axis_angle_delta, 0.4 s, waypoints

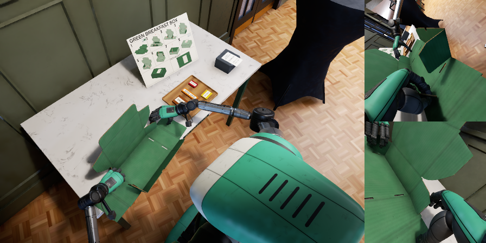R 566 -246 813, 27 23 -94, 70 62 35, 78, tips 6 4 125, 20 97 126, 4 97 125, -13 98 122, -28 99 105. L 509 119 810, 32 -12 -94, 9 99 -10, 0, tips 15 -40 124, 24 -49 122, 9 -55 122, -13 -70 122, -27 -71 109. Base. Camera 97 207 1864, 31 -43 -85, -78 -62 3

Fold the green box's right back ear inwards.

right position: -3.0 1.3 -1.0; rotation: 0.31 0.15 -0.94 2.7; gripper: 9.3; thumb: 1.8 -1.6 -0.2; index: 0.1 -0.1 0.0; middle: 0.0 0.0 0.0; ring: 0.0 0.0 0.0
left position: 0.6 0.1 -0.4; rotation: 0.06 0.49 -0.87 0.7; thumb: 1.1 -2.9 -1.5; index: -0.5 1.3 -0.7; middle: -0.4 1.3 -0.6; ring: 0.0 0.0 0.0; little: 0.0 0.0 0.0
base: 0.0 0.0 0.0
